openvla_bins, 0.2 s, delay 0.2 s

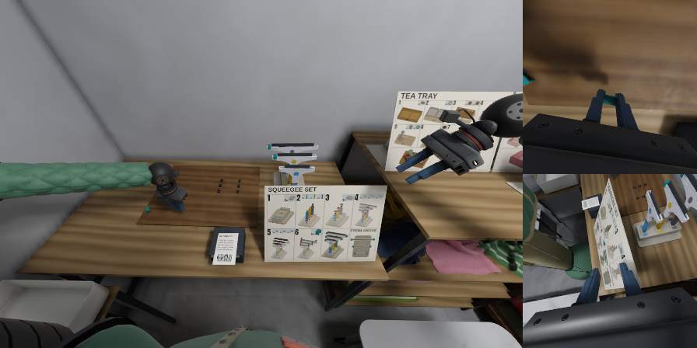R 397 -2 475, -62 57 54, 2 -68 73, 36. L -367 152 777, 0 73 68, 98 15 -16, 22. Base. Camera 698, 0 -73 -68

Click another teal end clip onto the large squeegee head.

129 128 129 128 128 128 83 168 107 120 128 151 149 1 128 128 128
